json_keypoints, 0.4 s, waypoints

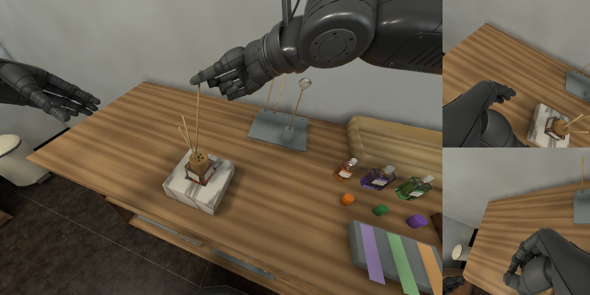R 496 6 301, 5 91 -41, 86 -25 -45, 0, tips 18 28 125, 20 40 113, 5 34 93, -10 40 66, -21 40 59. L 467 238 269, -13 -75 -64, -92 -15 36, 96, tips 15 12 123, 21 -106 124, 4 -106 125, -13 -107 122, -28 -104 102. Base. Head -4 36. Camera 167 -6 458, 69 -6 -72, -8 -100 1
{"right": {"points": [489.8, -102.8, 350.6, 487.7, 9.0, 305.9, 504.9, 3.9, 296.8], "thumb": [18.3, 27.9, 125.0], "index": [20.0, 39.5, 113.4], "middle": [5.2, 34.1, 93.4], "ring": [-9.8, 40.4, 66.2], "little": [-21.1, 39.6, 59.2]}, "left": {"points": [482.1, 328.3, 346.4, 413.4, 229.1, 289.9, 520.3, 246.5, 248.4], "thumb": [15.0, 12.0, 123.1], "index": [21.1, -105.7, 124.2], "middle": [4.0, -106.2, 125.3], "ring": [-12.6, -106.9, 121.5], "little": [-28.2, -104.4, 102.2]}, "base": [0.0, 0.0, 0.000], "head": [-0.077, 0.632]}

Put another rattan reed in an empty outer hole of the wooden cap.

{"right": {"points": [490.4, -102.3, 343.7, 488.3, 9.5, 298.9, 505.4, 4.4, 289.9], "thumb": [18.7, 33.1, 123.9], "index": [19.8, 35.9, 111.0], "middle": [5.2, 33.9, 93.8], "ring": [-9.8, 40.3, 66.0], "little": [-20.8, 39.6, 59.1]}, "left": {"points": [482.2, 328.4, 346.4, 413.6, 229.1, 289.8, 520.4, 246.6, 248.3]}}
